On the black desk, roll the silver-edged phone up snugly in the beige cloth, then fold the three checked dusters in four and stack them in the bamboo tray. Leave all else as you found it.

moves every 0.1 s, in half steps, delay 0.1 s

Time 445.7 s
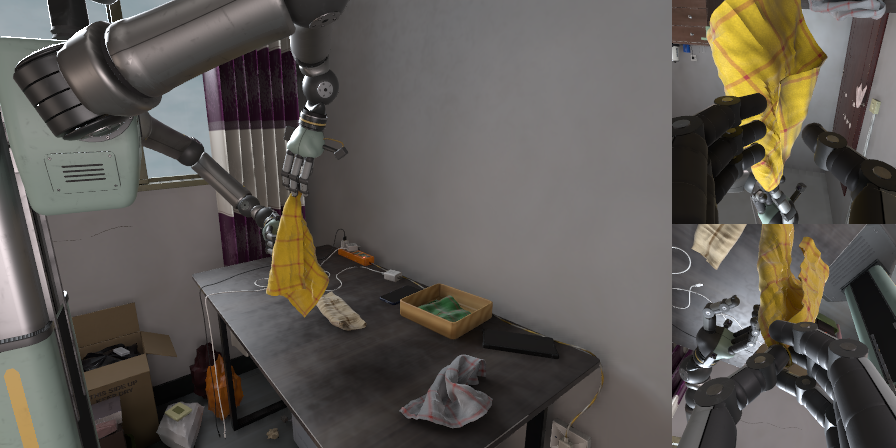C513 R476528467471593521465511407000t500495646i523498645m500510650r477498645e493453377 L463573498542514410590499543027t500524645i523478646m500478647r477478646e371507570

hold
hold
hold
hold
hold
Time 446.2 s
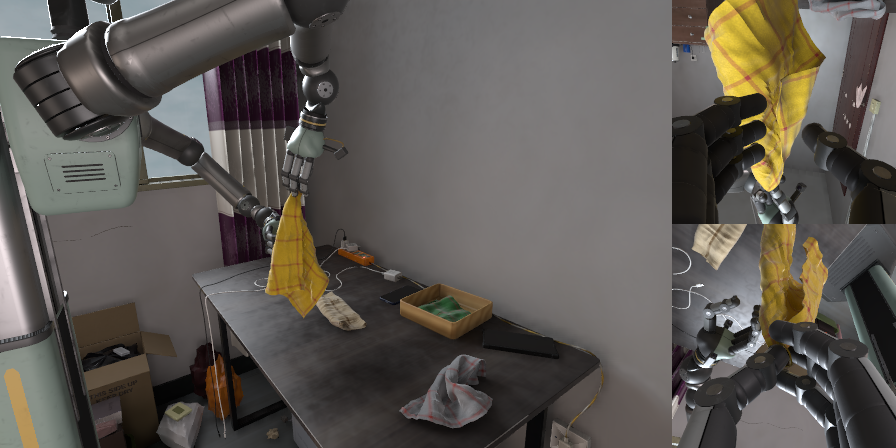C513 R476528467471593521465511407000t500495646i523498645m500510650r477498645e493453377 L463573498542514410590499543027t500524645i523478646m500478647r477478646e371507570

hold
hold
hold
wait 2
L501498494t500499500i500501500m500501500r500501500
L503500490
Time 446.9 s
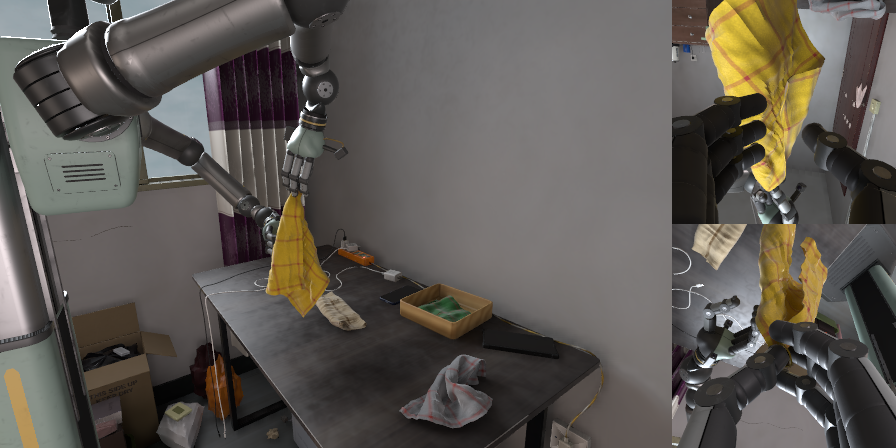C513 R476528467471593521465511407000t500495646i523498645m500510650r477498645e493453377 L463573498542514410590499543027t500524645i523478646m500478647r477478646e371507570

L504500484
L506500483
L509502477
L509502475
L511502471
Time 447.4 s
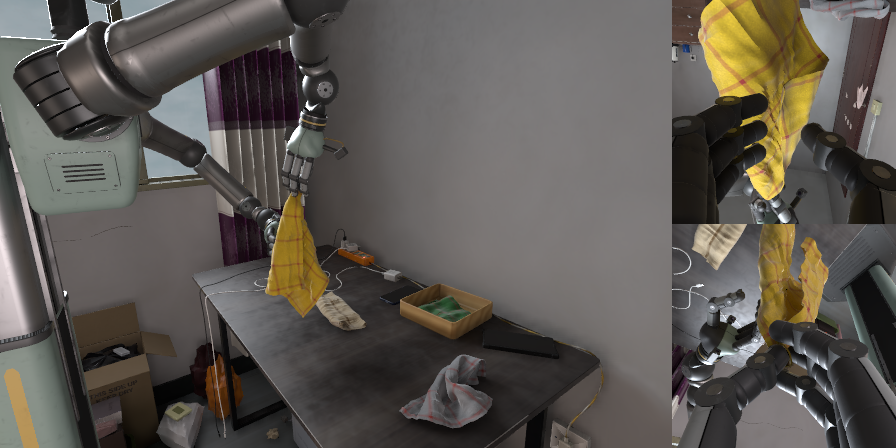C513 R476528467471593521465511407000t500495646i523498645m500510650r477498645e493453377 L465574493542514410590499543026t500523645i523479646m500479647r477479646e374509569

L512502467
L512504467
L514502469
L513502471500500502500
L511502473
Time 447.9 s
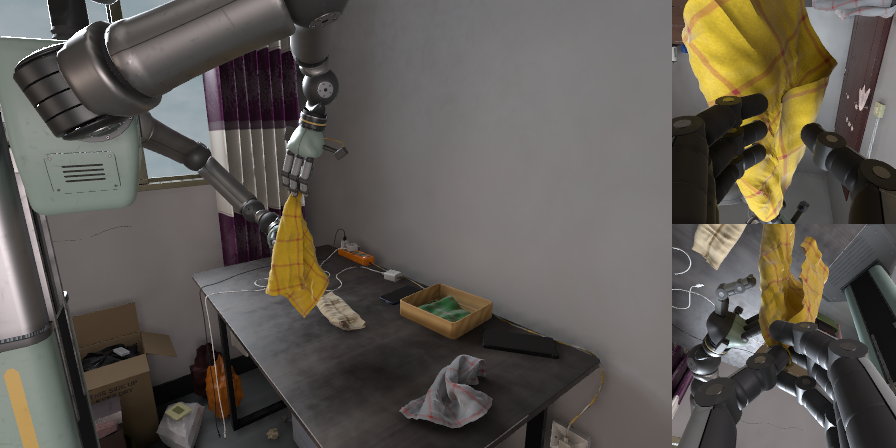C513 R476528467471593521465511407000t500495646i523498645m500510650r477498645e493453377 L469575485542514410590500543026t500523645i523479646m500479647r477479646e379512567

L507502475
L506502481
L504500484
L503498490
L501498494
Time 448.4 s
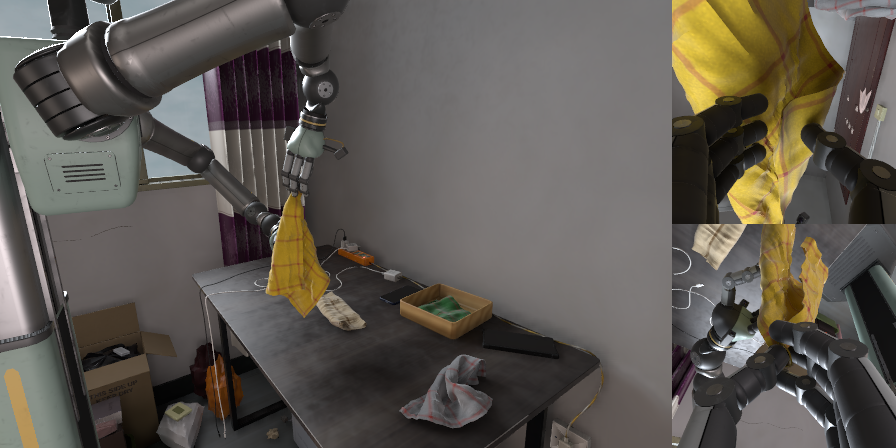C513 R476528467471593521465511407000t500495646i523498645m500510650r477498645e493453377 L471576480542514410591500542026t500523645i523479646m500479647r477479646e381514565

hold
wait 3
Li500499500
Lt500496500i500503500m500504500r500503500
L498498500t500495500i500504500m500505500r500505500
Lt500495500m500505500
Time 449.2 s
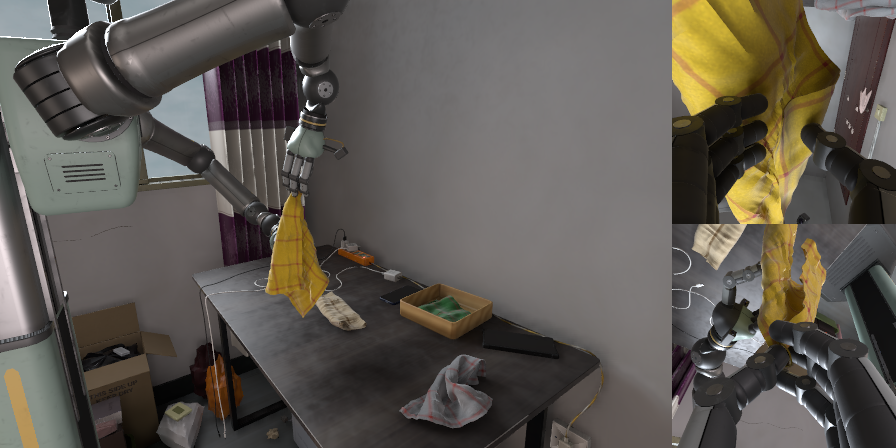C513 R476528467471593521465511407000t500495646i523498645m500510650r477498645e493453377 L471576480542514410590500543023t500521645i523480646m500481647r477480646e381514565

Lt500495500i500504500m500505500r500505500
Lt500495500i500504500m500505500r500505500
Lt500495500i500504500m500505500r500505500
Lt500495500i500504500m500505500r500505500
Lt500495500i500504500m500506500r500505500
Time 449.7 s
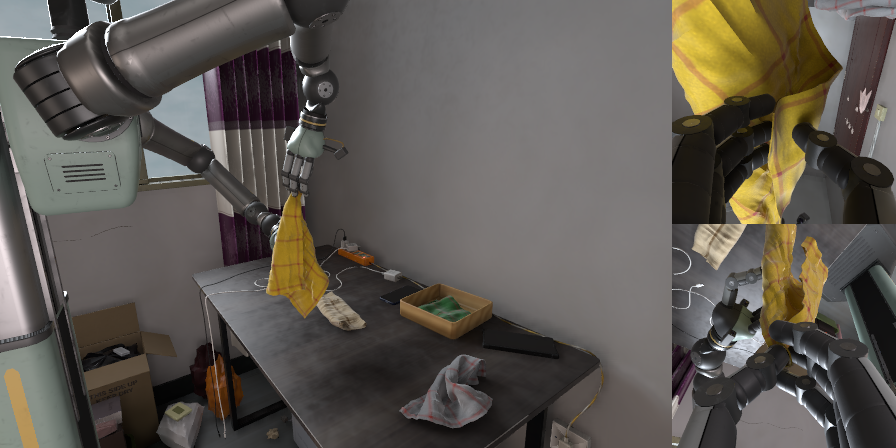C513 R476528467471593521465511407000t500495646i523498645m500510650r477498645e493453377 L471576480542514410590500543009t500514645i523486646m500488647r477487647e381514565

Lt500495500i500504500m500506500r500505500
Lt500495500i500504501m500506500r500505500
Lt500495500i500504501m500506500r500505500
Lt500494500i500505500m500507499r500505500
Lt500493499i500506500r500505500
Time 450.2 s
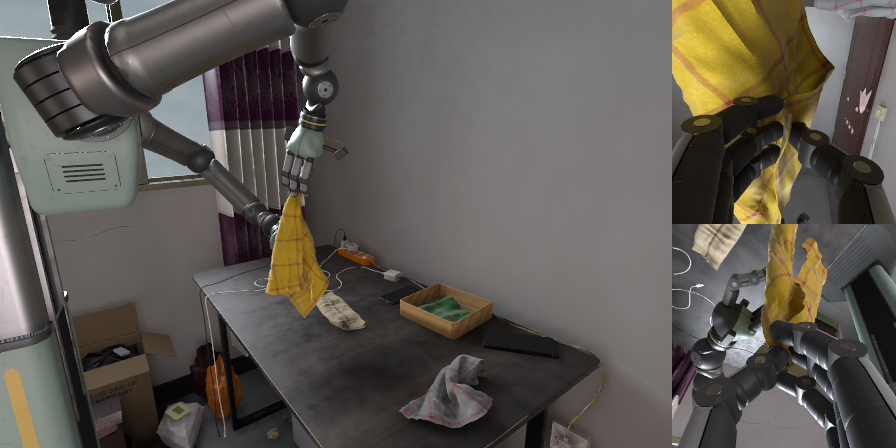C513 R476528467471593521465511407000t500495646i523498645m500510650r477498645e493453377 L471576480542514410590500543000t500511646i523491647m500493648r477494647e381514565

Lt500498499i500506500m500504498r500505500
Li500506500
Lt500494497i500501499m500506497r500501499
Lt500490496i500501498m500508497r500501498
Lt500488495i500501498m500509496r500502498
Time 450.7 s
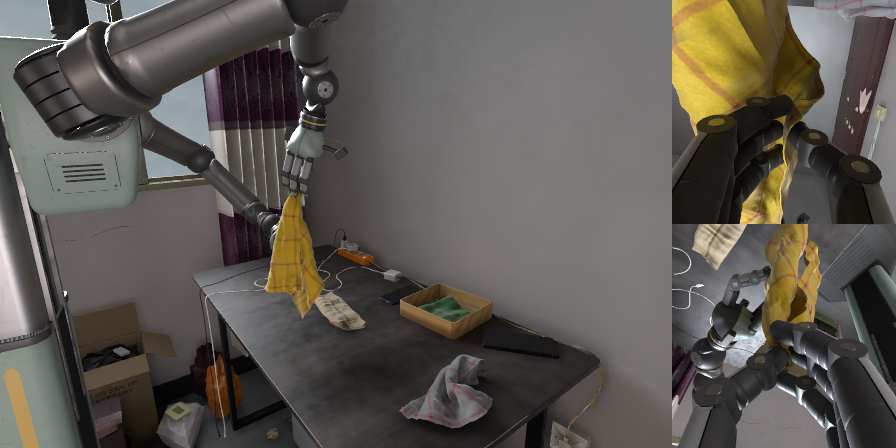C513 R476528467471593521465511407000t500495646i523498645m500510650r477498645e493453377 L471576480542514410590500543000t500510646i523498647m500492648r477499646e381514565

Lt500489496m500509497
L498498500r500501500
hold
hold
hold
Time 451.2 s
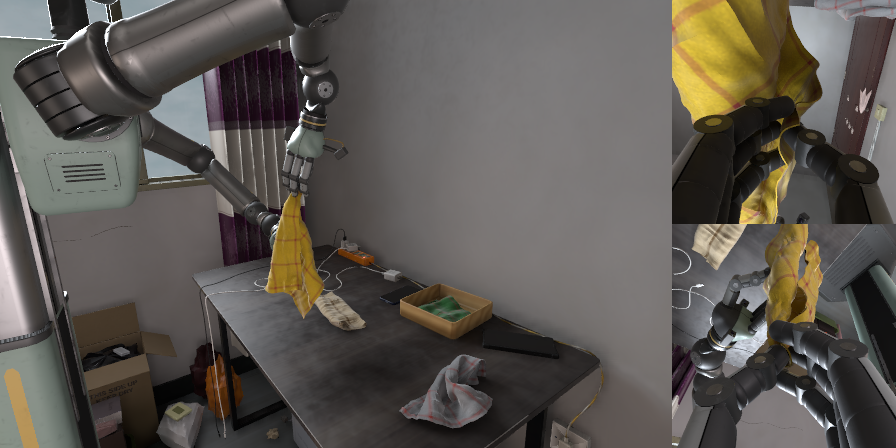C513 R476528467471593521465511407000t500495646i523498645m500510650r477498645e493453377 L471575481542514410590500543000t500508646i523498645m500491649r477500645e381514565

hold
hold
hold
hold
hold
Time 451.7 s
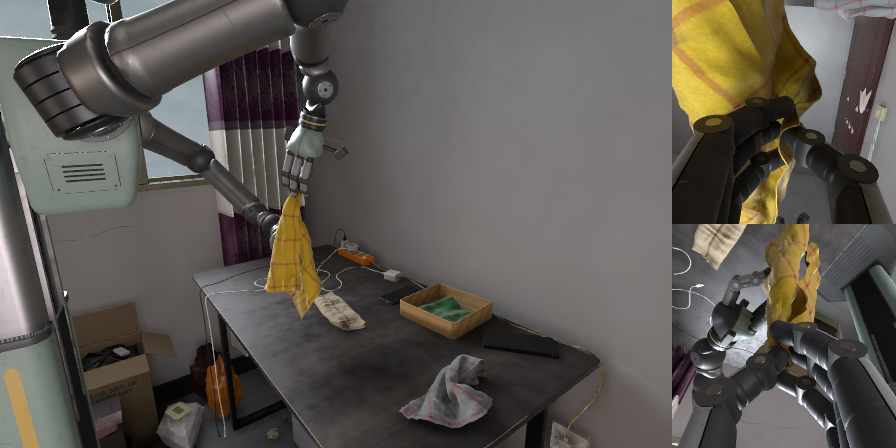C513 R476528467471593521465511407000t500495646i523498645m500510650r477498645e493453377 L471575481542514410590500543000t500508646i523498645m500491649r477500645e381514565

hold
hold
hold
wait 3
R498500498498502500500 L496498500502500500500
R500500496t500511495i500499500m500486495r500499500 L494498501504498500500t500489495i500501500m500512496r500501500
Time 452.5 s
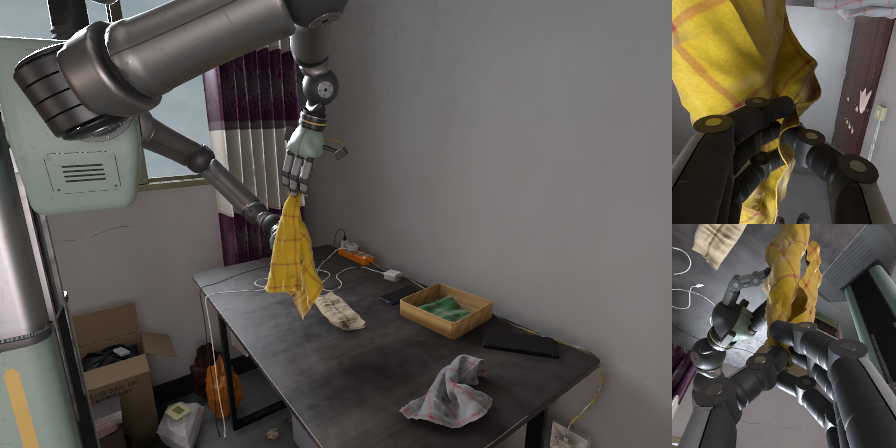C513 R476528467472594521465510407000t500495646i523498645m500510650r477498645e493453377 L471575481542515410591500542000t500508646i523498645m500491649r477500645e381513565

R501500494500504498500 L493496505506498501500
R501500494500506498500 L491496505508498501500
R503502492500506498500 L487494505510496501500t500489495m500512495r500501499
R505504491498508498500 L487492507512496501500
R505504491498510498500 L487492509514496502500e490470513
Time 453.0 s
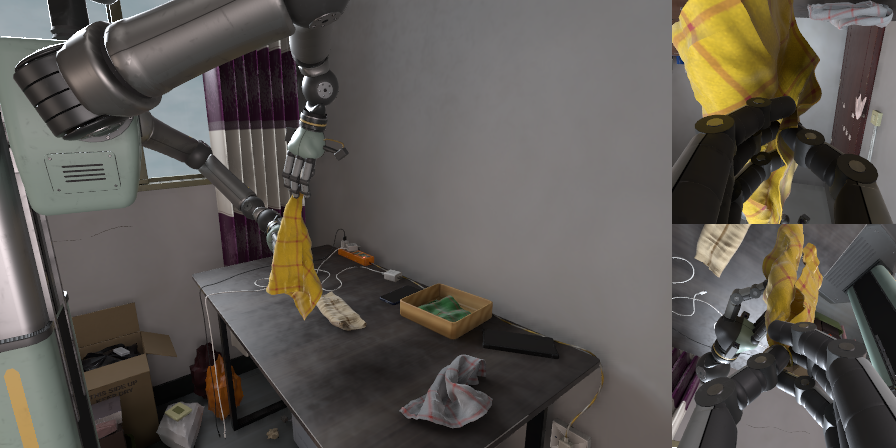C513 R477529465474594522460510409000t500495646i523498645m500511650r477497645e493454375 L469575483545522413589498545000t500507646i523499645m500491649r477502645e378509568

R505506491498510498500 L485492510516494504500e488468513
R505508489498512496500 L483490512518494504500e482466514
R506510487498514496500m500485494 L483488512518494504500
R506512487498516496500 L482486514520494502500
R508514487498516496500 L482484516524492505500
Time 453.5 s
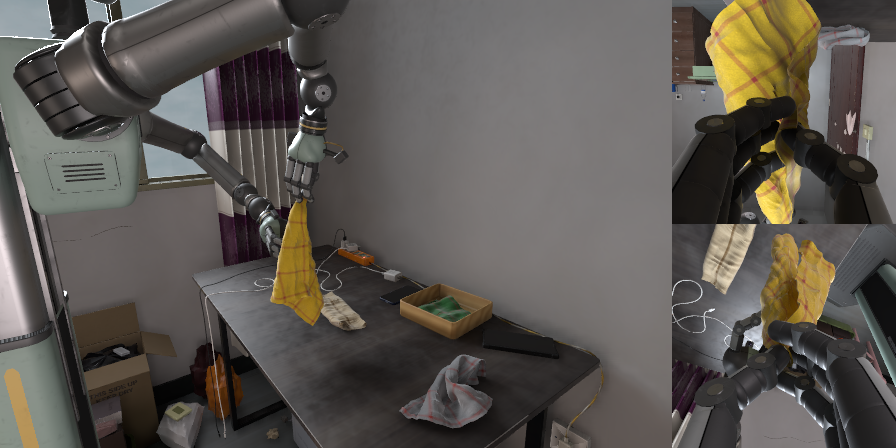C513 R480532463480595523449510415000t500495646i523498645m500511650r477497645e493455372 L464572486549537421587493550000t500507646i523499645m500490649r477502644e372500572

R506516485500516498500 L482482516527492507500
R504520482504518498500 L482482516527494507500
R504524482506518499500 L484480516529496509500
R506526483508518499500 L484478516529496511500
R504530484508518501500 L486476515529496511500
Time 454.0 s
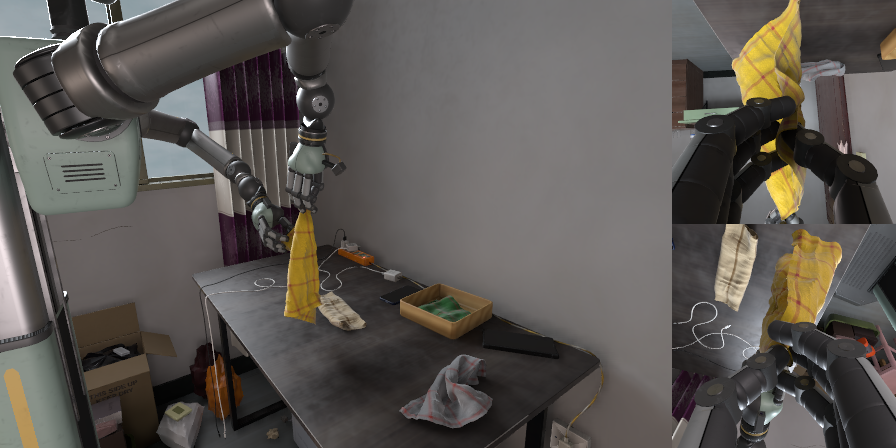C513 R482538459486594529436514424000t500495646i523498645m500511650r477497645e493460365 L460568492549560437584486552000t500507646i523499645m500490649r477502644e368490574

R503534488510518501500 L486476515531496512500
R501536492510518501500e497526470 L487472513531494512500
R499538492510518501500 L485468508529492511500
R495544491510516501500 L485462506529492513500e539444492
R493546493510516501500 L485460506529492513500e548438487
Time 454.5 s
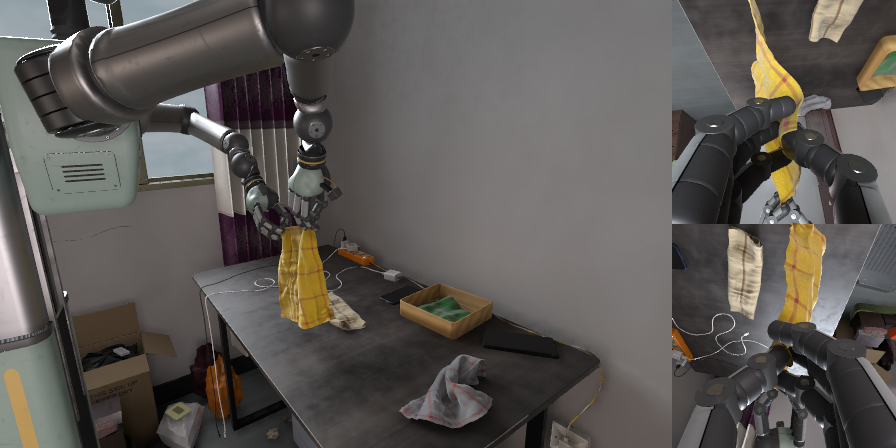C513 R482549457490591539424519437000t500495646i523498645m500511650r477497645e493469356 L456560496544580459583481553000t500507646i523499645m500490649r477502644e372478574

R495538493508518503500 L487468505527492513500
R491526493506518503500 L492478503525496513500
R487514494500522502500 L498488504519510510500
R480504498494528501500 L500496504513522508500
R472502499492530501500 L503498506509526505500
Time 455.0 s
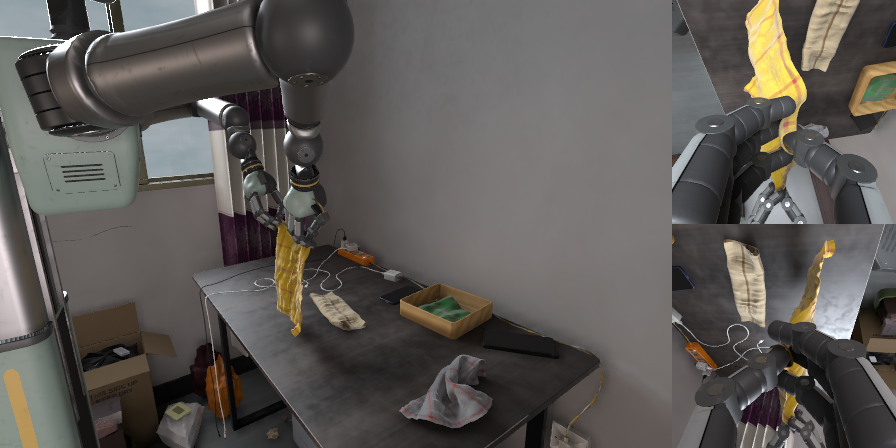C513 R479556456498591542411518457000t500495646i523498645m500511650r477497645e493473354 L455556498534591474588479543000t500507646i523499645m500490649r477502644e384467570

R466500498490530503500 L505500507507528505500
R462500498490530503500 L507500507507528507500
R458500497490530503500 L509500507509526507500
R454500497490530503500 L511500507509526505500
R452500499490530503500e510476574 L513502508509528505500e532482482
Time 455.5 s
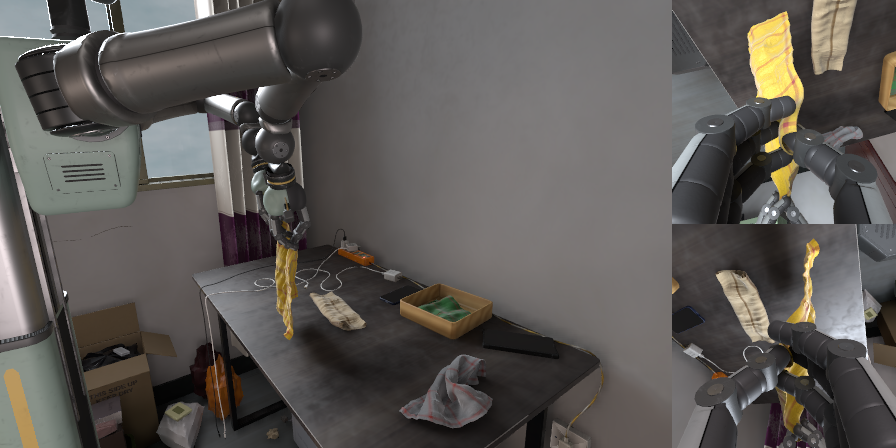C513 R470557455505594534403513480000t500495646i523498645m500511650r477497645e496470367 L457556500523594474596482519000t500507646i523499645m500490649r477502644e390464567

R452500499488530503500e509474578 L513502508507528505500
R452500499488530503500e505476583 L511500505509526505500
R452500501490530503500e498476586 L511500505509526505500
R454500501490530503500e490466587 L511502505509528507500
R457500503490530503500e484458585 L510500503509526507500
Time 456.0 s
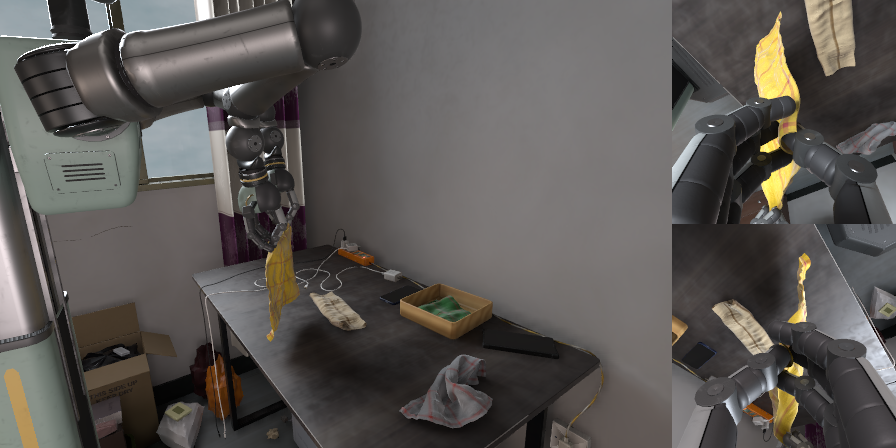C513 R457557455511597522401510507000t500496646i523498645m500511650r477497645e495462390 L461557502511597478599487492000t500506645i523499645m500490649r477502644e399459561

R459502503490530503500e481466580 L508500503509526505500
R465502506491530505500e478472566 L508500501508528503500
R467500506493532507500e478470552 L508502499508530501500
R471500507497532508500e482480538 L509502495508530499500
R471502507497532508500 L509502491508530499500
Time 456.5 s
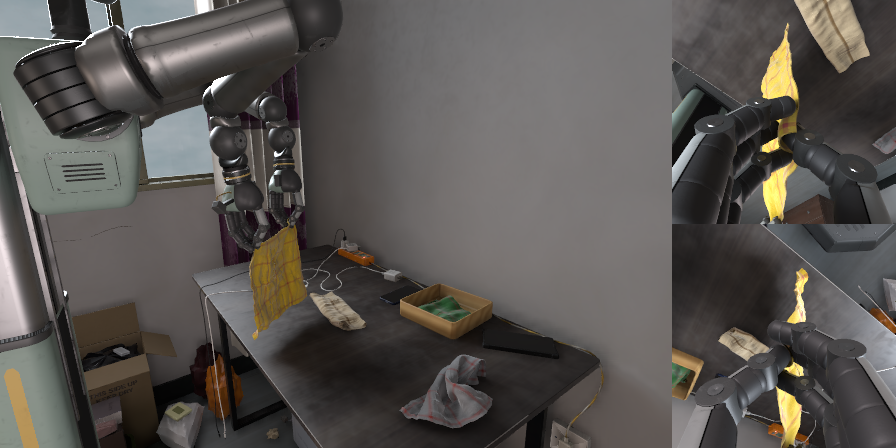C513 R448558457511599511406507535000t500496646i523498645m500511650r477497645e490453408 L463558503503599484593492465000t500506645i523499645m500490649r477502644e407456555

R471502509497530508500 L512500487508530497500
R471502511497530506500 L514500485508530497500
R473502511495530506500 L512502483508528499500
R475500511495528507500 L512502481508526499500
R477500511497526506500 L512500481508526499500
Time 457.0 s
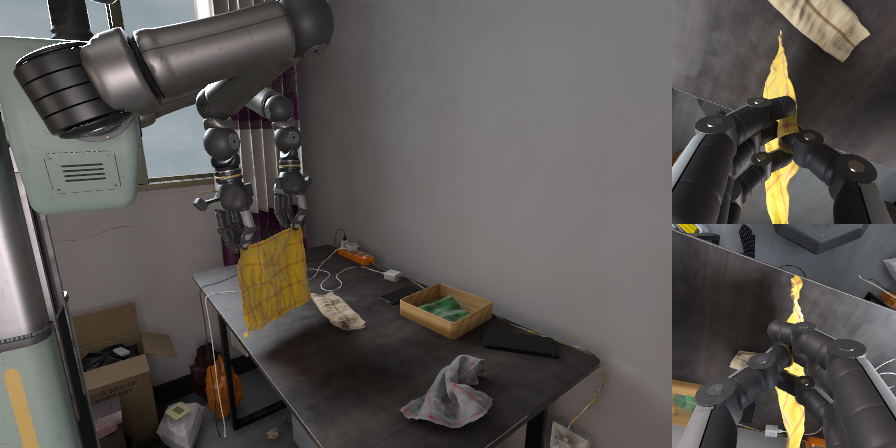C513 R441558460507600505420503560000t500496646i523498645m500511650r477497645e487455417 L467559500501600491580494441000t500506645i523499645m500490649r477502644e414453547

R477502511497526506500 L512500481506526499500
R481502510497522506500t500511495 L510500481506522499500
R481500510499520506500 L508502483506520499500
R483500510500520504500 L508500483504518498500
R487500509498516504500 L508500485504516498500
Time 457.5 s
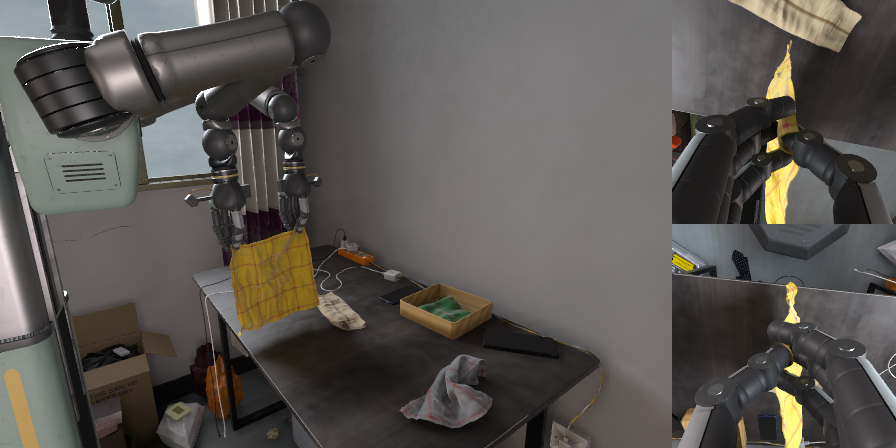C513 R436559463503600502434501576000t500496646i523498645m500511650r477497645e485457421 L471559495500600496566497425000t500506645i523499645m500490649r477502644e420452540

R487500507498514504500 L508500487504514498500
R489500507500514502500 L505500489504512498500
R491500505500510502500i500499500 L503498488502510500500
R491500505500508502500 L503498490502508500500
R494500503500506502500 L503500494502506498500
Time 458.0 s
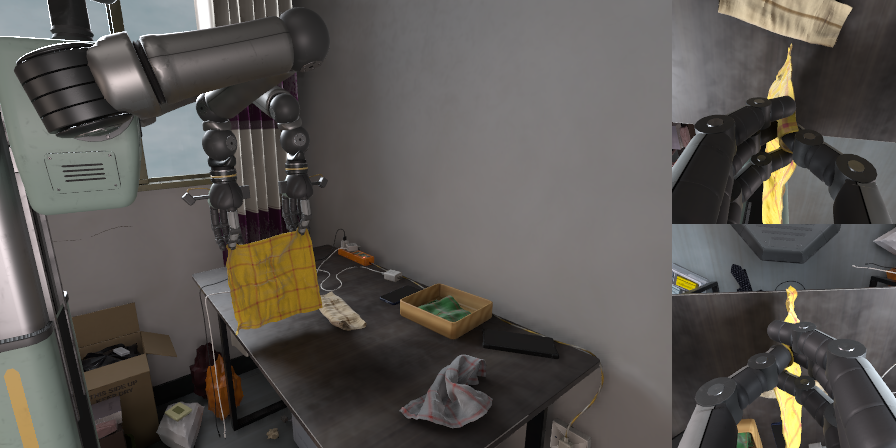C513 R433559465500600500443500582000t500496646i523497645m500511650r477497645e485459424 L473559492500600499557499418000t500506645i523499645m500490649r477502644e423451536

R496500502500504500500 L500500496502504498500
L498498496
L498498498500502500500
hold
hold
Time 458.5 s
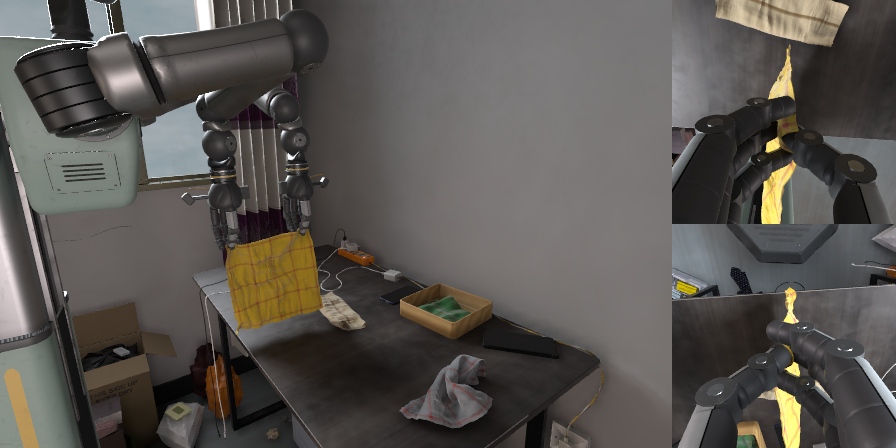C513 R433560465500600500445500583000t500496646i523497645m500511650r477497645e485459424 L473560492500600500555500416000t500506645i523499645m500490649r477502644e424451535

hold
hold
hold
hold
L500500498
L500502500
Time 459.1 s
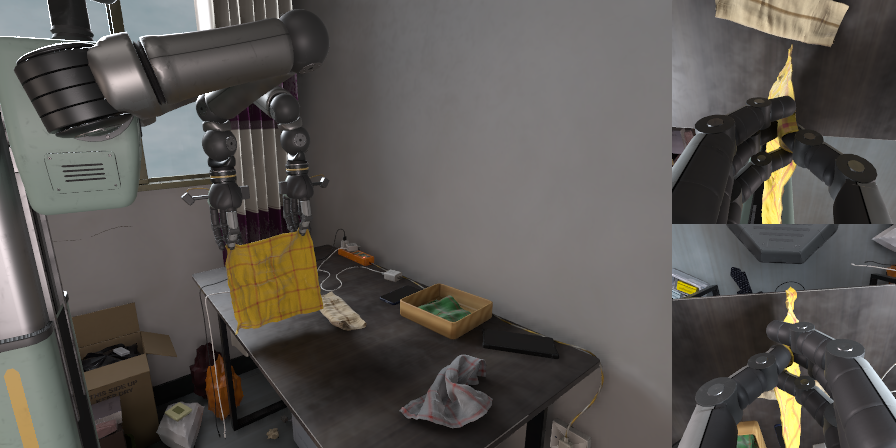C513 R433560465500600500445500583000t500496646i523497645m500511650r477497645e485459424 L473560492500600500555500416000t500506645i523499645m500490649r477502644e424451535

R500500500 L502506500
R502502500 L504510500
R502504500498502500500 L502514500
R500506500 L502516500
R498512502500500500500 L502520502
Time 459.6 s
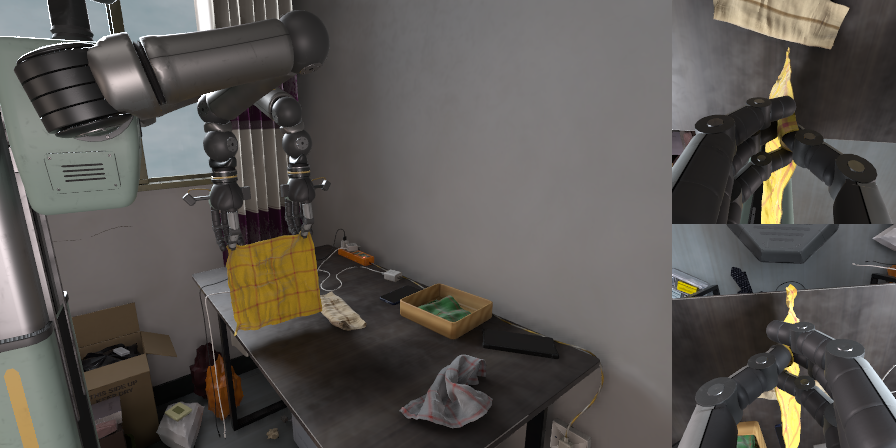C513 R434560466500600499446501584000t500496646i523497645m500511650r477497645e485460424 L474563492500600500555500416000t500506645i523499645m500490649r477502644e425453535

R496516504 L500524504
R493522507 L495524506500500500500
R491526511e494514517 L491524509
R488526517 L488526517
R484524520 L486526521
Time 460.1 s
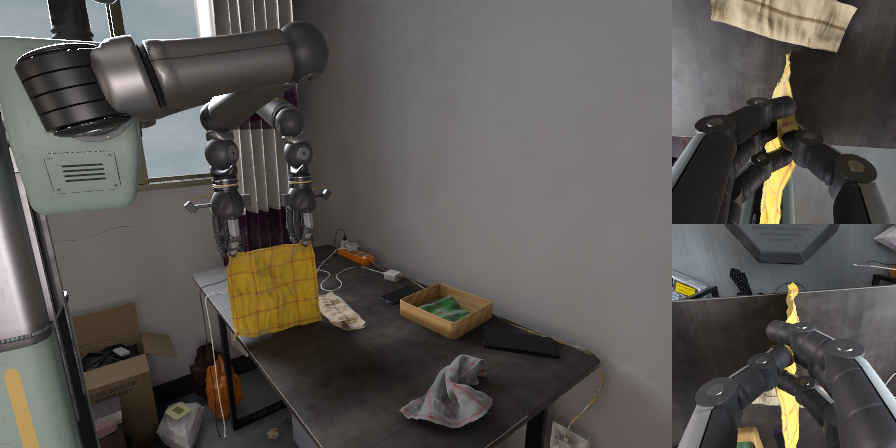C513 R433566468500600499445501584000t500496646i523497645m500511650r477497645e483464429 L473570495500600500555500416000t500506645i523499645m500490649r477502644e426458536

R481522524 L483522522
R481524524 L481522522e495508509
R481524524502500500500 L481522522502500502500e495506509
R481522522504500502500 L483520522
R481522522504500502500 L483522522504500500500
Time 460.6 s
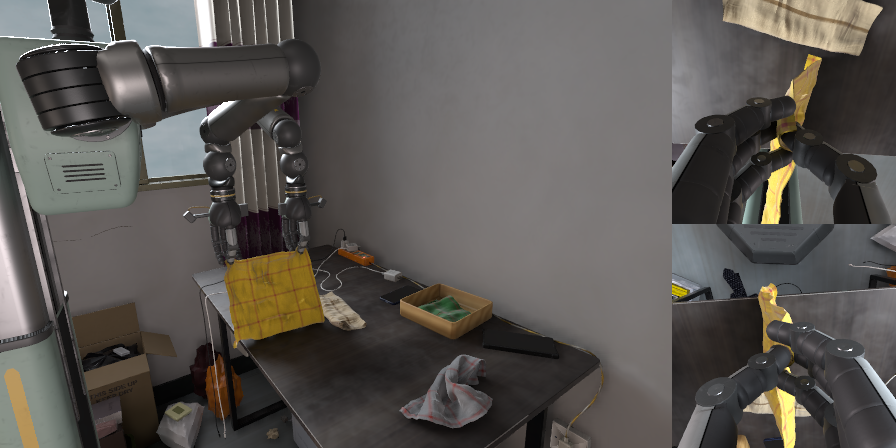C513 R428573475500600500445500584000t500496646i523497645m500511650r477497645e479469436 L469576501499600500555501416000t500506645i523499645m500490649r477502644e424460540

R483522522504500502500 L483522522504500500500
R483522524 L481522524
R481520524504500500500 L483520524502500502500
R479522524504500500500 L483520524504500502500e497524512
R483522522504500502500 L483520522e492532519
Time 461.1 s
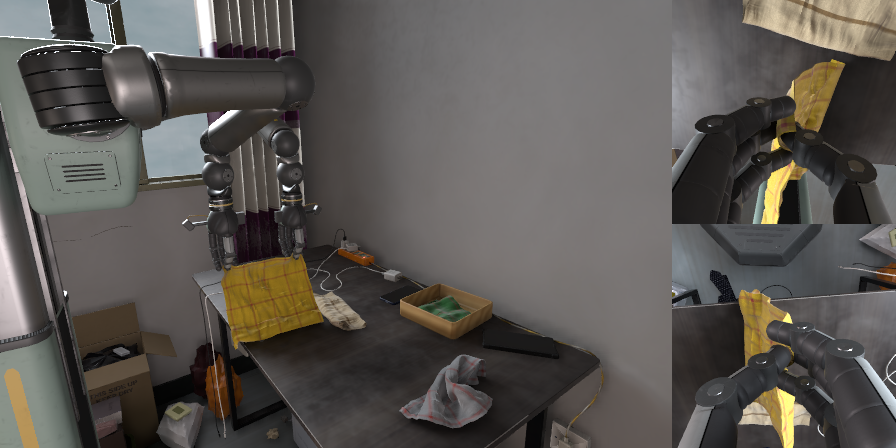C513 R423580482498600503445497584000t500496646i523497645m500511650r477497645e475475442 L465583508498600503555503416000t500506645i523499645m500490649r477502644e422464544

R484522520 L483522522502500500500e490528519
R483524522504500502500 L483524522504500502500e495522511
R483522522 L483522522e492528513
R484522520504500500500 L484522520504500502500e490534517
R484522520504500502500 L484522520e490532515
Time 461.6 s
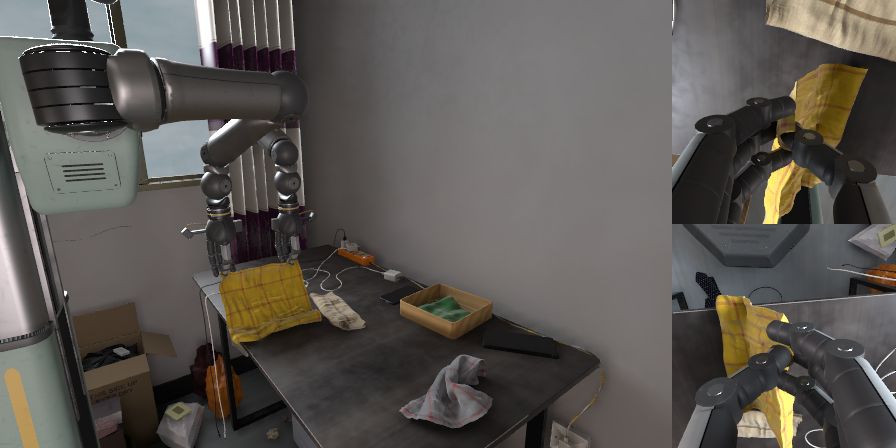C513 R419586489496600505445494583000t500496646i523497645m500511650r477497645e471481446 L460589515496600505555506417000t500506645i523499645m500490649r477502644e419472549

R486520519 L486520519504500500500e495518507
R486518515504500500500 L488518515e498516504
R488516513e496526504 L488514513502500500500e493520509
R491514511e498532500 L489512511e491526509
R491512509502500502500e498532498 L491514511502500502500e493522505
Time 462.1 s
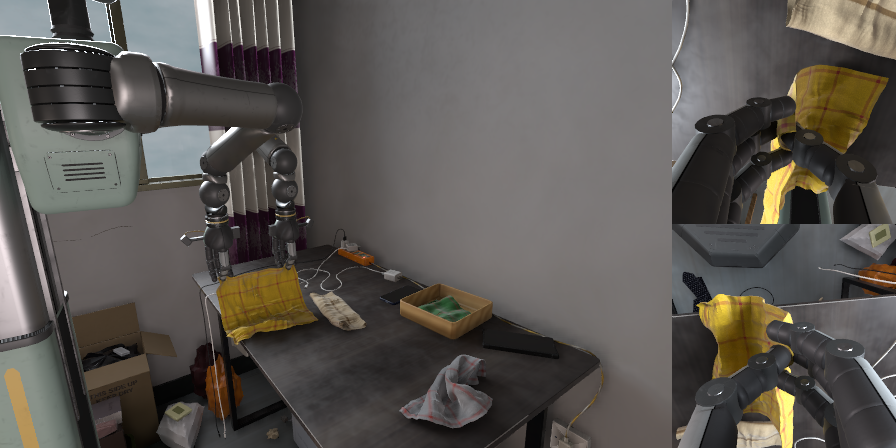C513 R416592494495600507445491583000t500496646i523497645m500511650r477497645e469487448 L456595520495600507555509417000t500506645i523499645m500490649r477502644e416477552

R493508509e500526496 L493510509e493520505
R493508505e500524496 L493508505502500500500e493522507
R494506503e500522496 L496504504e493518505
Re500520496 L496502502e496516504
R498500500 Le500510502
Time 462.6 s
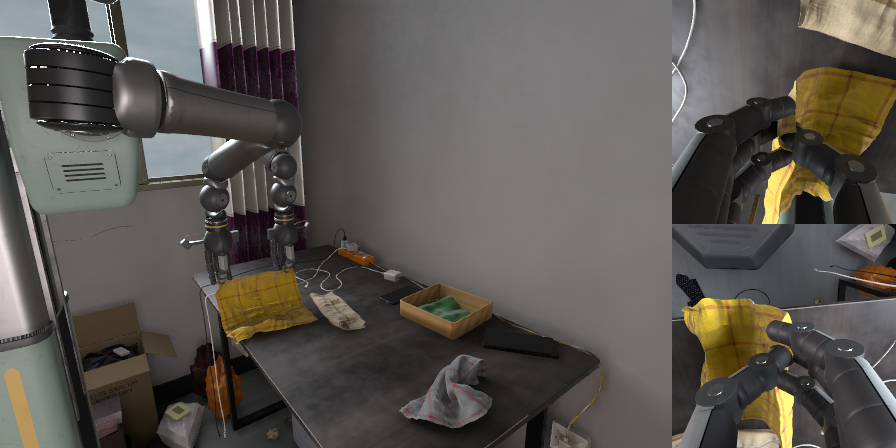C513 R414595496494600508445490583000t500496646i523497645m500511650r477497645e468494448 L455598522494599508555510417000t500506645i523499645m500490649r477502644e414482554

hold
hold
hold
hold
R496498500 L498498502
R494498503502500500500 L495498506
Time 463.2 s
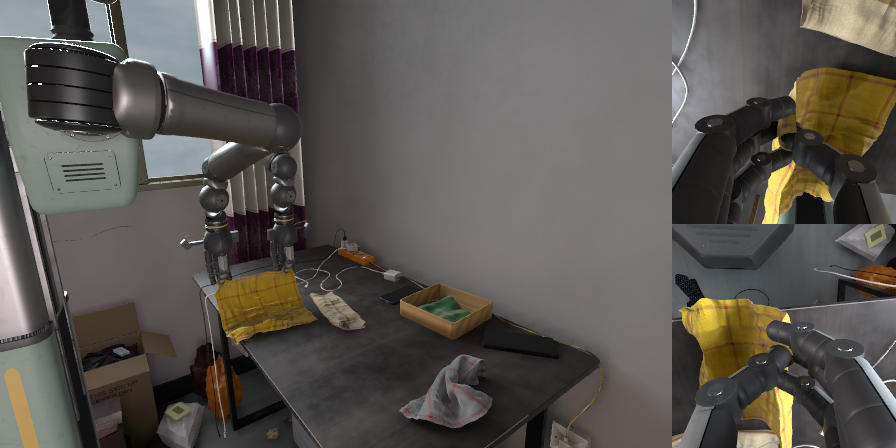C513 R414595497495600508445490583000t500496646i523497645m500511650r477497645e468494448 L455598523494599508555510417000t500506645i523499645m500490649r477502644e414482554

R491500507 L493498509
R489500509 L491498511
R487500511502500500500 L486498515502500500500
R486502515 L484498518
R486504517502500502500 L484502518502500502500
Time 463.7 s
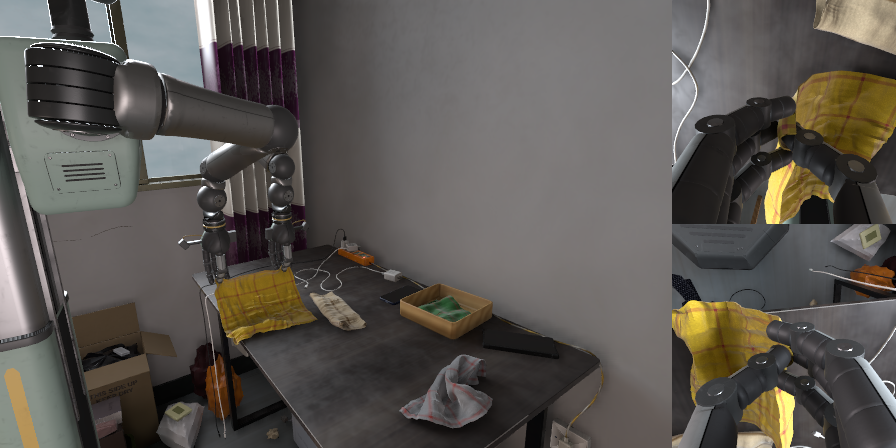C513 R411595500494599509445489583000t500496646i523497645m500511650r477497645e465495450 L452598527494599509555511417000t500506645i523499645m500490649r477502644e410481557

R486506515504500502500 L486506517502500502500
R491514511 L488514513504500502500
R493520505504500502500e499528494 L493520505
R498522500504500502500e506534487 L498522498504500500500
R503522494504500502500e508532485 L503522494504500500500
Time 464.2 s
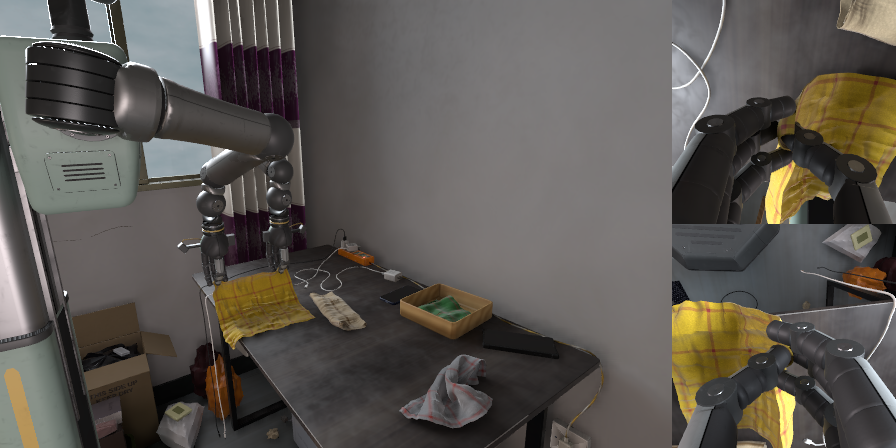C513 R409600503492599512446486583000t500496646i523497645m500511650r477497645e464501449 L449602530492599511555514417000t500506645i523499645m500490649r477502644e410484557

R503518492e508522487 L505518491
R503512490502500500500 L503512490502500502500
R503508490 L503508490
R501506490 L503506492
hold
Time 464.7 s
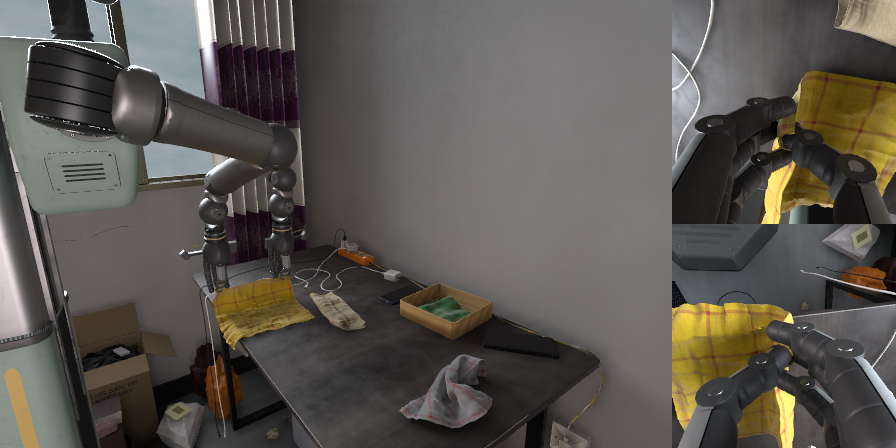C513 R410604502492599513446484582000t500496646i523497645m500511650r477497645e466504447 L451606528491599513554516417000t500506645i523499645m500490649r477502644e414487554

hold
L498498498
hold
L500498496
R503498494 L503498492502500500500
R505498493502500502500 L505500489
R505500489 L508502485
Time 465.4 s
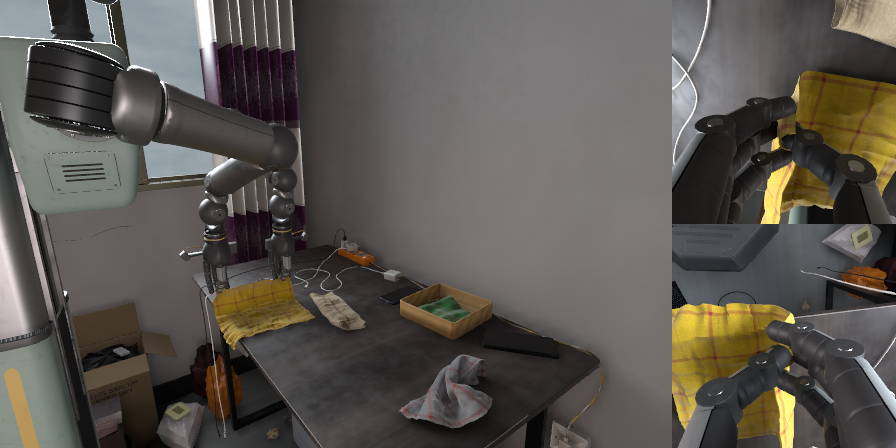C513 R410604501491599514446484582000t500496646i523497645m500511650r477497645e467504446 L451606527491599513554516418000t500506645i523499645m500490649r477502644e415487553

R508502485 L510502481502500500500
R510504479502502500500 L511504475
R513504475504502502500 L513506471504500500500
R515506474504500502500 L516508470504500502500
R515506474504500502500 L518508468504500502500
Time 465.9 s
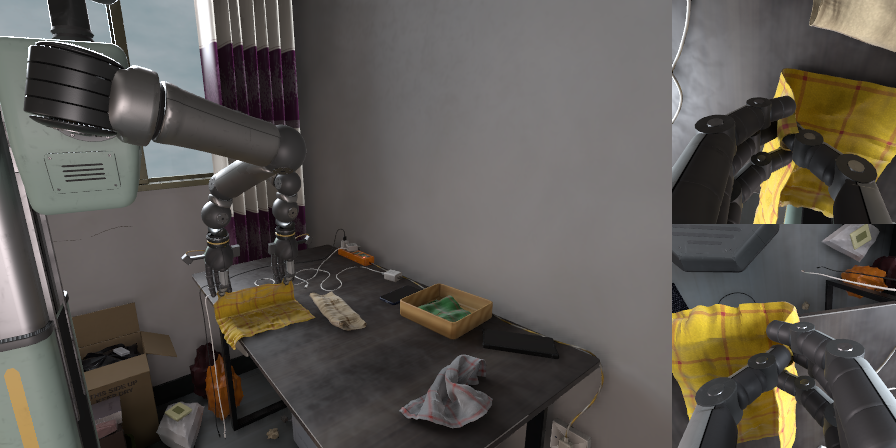C513 R414605496490598516446481582000t500496646i523497645m500511650r477497645e472505441 L455608521490598515554518418000t500506645i523499645m500490649r477502644e420490547

R515508472504500502500 L518508468504500502500
R516510470506500503500 L516510468506500503500
R516512470506500503500 L513510471506500503500
R516514470506500505500 L513510471506500503500
R515514472506500505500 L513512473507500505500
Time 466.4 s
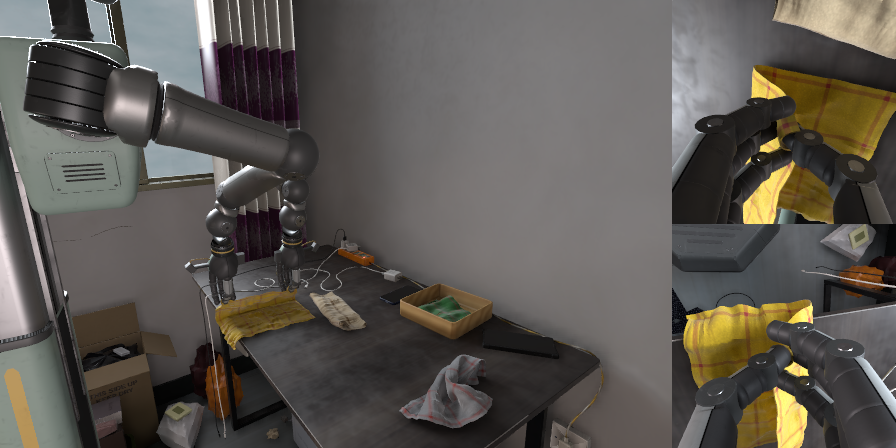C513 R418608489487597520447476581000t500496646i523497645m500511650r477497645e479508431 L460611514487597520554523419000t500506645i523499645m500490649r477502644e428494537

R515516472506500503500e523506460 L513514475507500505500
R513518471506500503500e521508460 L513514477506500503500
R513520473506500505500e519510458 L511514477506500503500
R513522475506500505500 L513516477506500503500
R513520477506500503500 L513518477504500502500
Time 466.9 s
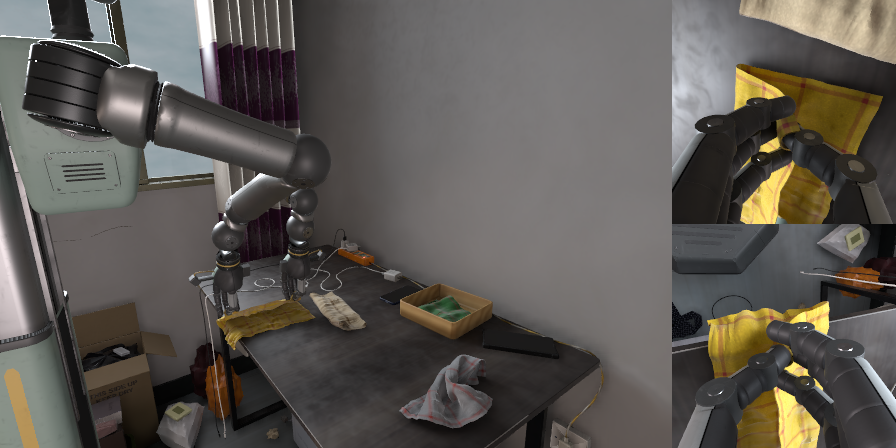C513 R422614482483595525448470580000t500496646i523497645m500511650r477497645e484511420 L464616508484595525553530420000t500506645i523499645m500490649r477502644e434499525

R513522475506500503500 L511520477504500502500
R511524477506500503500 L510518479504500502500
R510526479 L508518479504500502500
R510524483502500502500 L508516481504500500500
R508522485 L506516485
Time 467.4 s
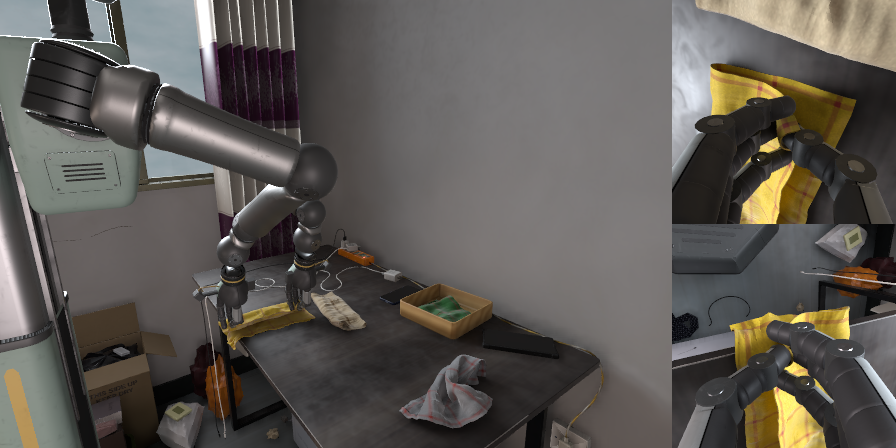C513 R426621476481594529449466579000t500496646i523497645m500511650r477497645e486515411 L467621502481594529552534422000t500506645i523499645m500490649r477502644e437505514

R503518488502500500500 L505514489
R503512492 L503510492500500500500
R501508494 L500506496
R498504498
L498500500
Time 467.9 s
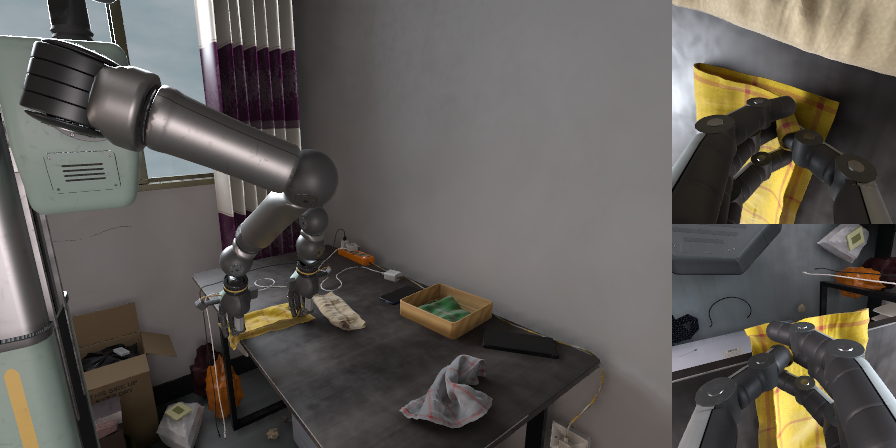C513 R427624474481594529449465578000t500496646i523497645m500511650r477497645e486517408 L468624500481594529552535422000t500506645i523499645m500490649r477502644e437507510

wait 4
R498500502
L498498502
hold
hold
hold
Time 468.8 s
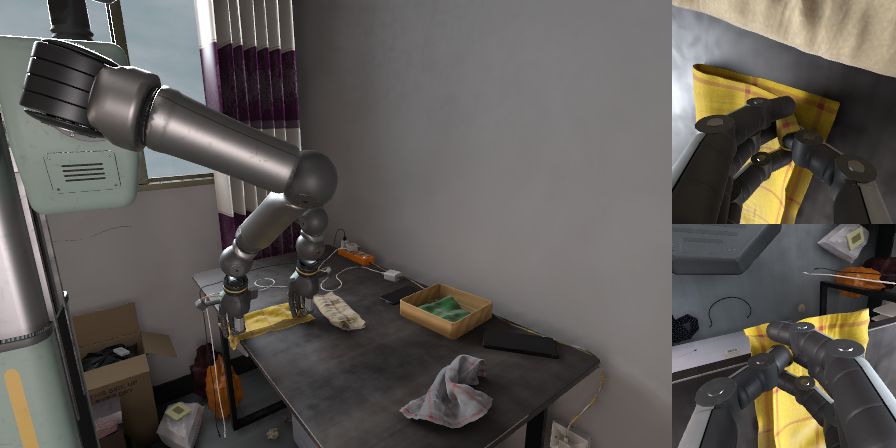C513 R427624474481594529449465578000t500496646i523497645m500511650r477497645e486517408 L468624501481594529552534422000t500506645i523499645m500490649r477502644e437507510

R500498500t500507496i500503500m500488495r500503500 L498496498t500494497i500498500m500510496r500497501
R500496498t500492499i500517502m500502497r500516502 Lt500508500i500486502m500497498r500484503
Rt500476499i500530502m500518497r500530502e504492504 L500494496t500523500i500475502m500483498r500471503
R498496498t500473499i500533501m500522497r500532501 L500494496t500526500i500472501m500483497r500476501
R498494498t500475500 L500494496t500524500i500479500m500482499r500478500
R500494498 L498496496t500514499m500488499
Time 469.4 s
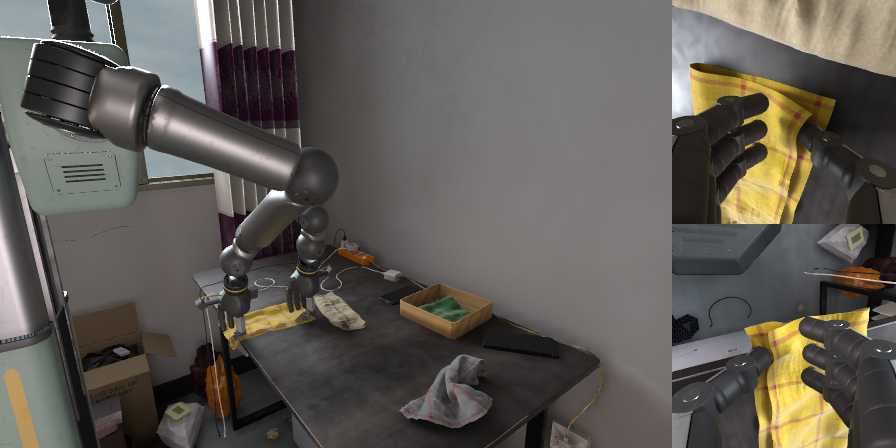C513 R427623474481594529449465578038t500473645i523528647m500529647r477528647e487515408 L469623500481594529552535422035t500527645i523473647m500474647r477475647e437507510

R500494498i500505500r500505500 L498496496
L500494496
R500496498 L500494496t500502500i500499500
R500494498 L500494498
R498494498 L500494498
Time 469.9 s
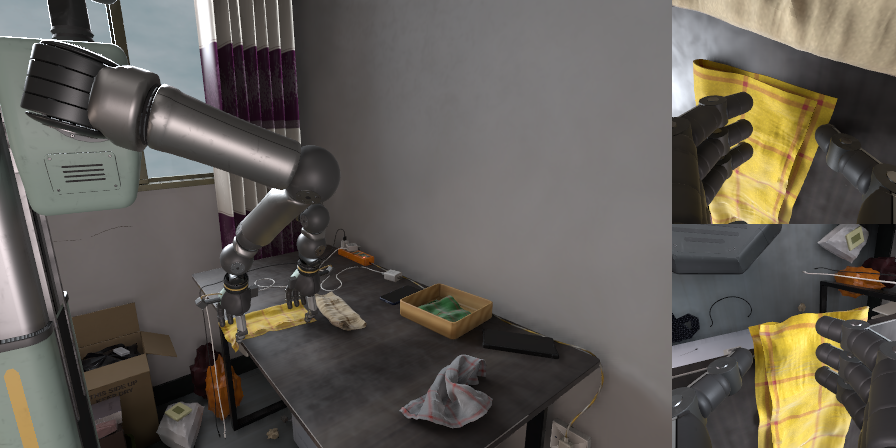C513 R427622473481594529449465578050t500465645i523533647m500533647r477533647e487515408 L469622499481594529552534422049t500534645i523468647m500467646r477467647e438506509

R498494498 L500494496
R500494498 L498494496
R500494498 L498494496
L500494498
R498494498 L500492498
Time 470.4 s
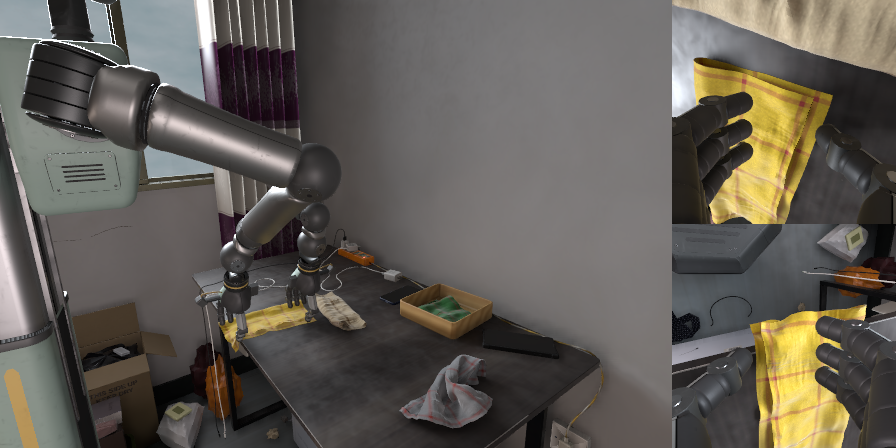C513 R428621473481594529449465578050t500465645i523533647m500533647r477533647e488514407 L470621498481594529552534422050t500535645i523467647m500467646r477467647e438506509

R500490496 L500488496
R500486496 L500486496
R500482496 L500480496
R500478496 L500476496
R500472498 L500472496
